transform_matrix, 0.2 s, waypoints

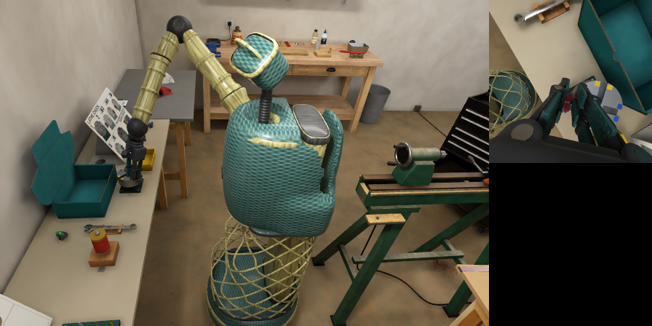R 608 -143 125, 17 20 -96, 72 -69 -1, 16. Base. Camera 239 986 1054, -10 -79 -61, -99 8 6
matrix: 0.669 0.722 0.174 0.608 0.694 -0.691 0.202 -0.143 0.267 -0.015 -0.964 0.125; gripper: 0.016
base: 0.000 0.000 0.000

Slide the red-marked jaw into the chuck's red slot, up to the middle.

matrix: 0.667 0.724 0.178 0.610 0.696 -0.690 0.198 -0.144 0.267 -0.008 -0.964 0.124; gripper: 0.000
base: 0.000 0.000 -0.001
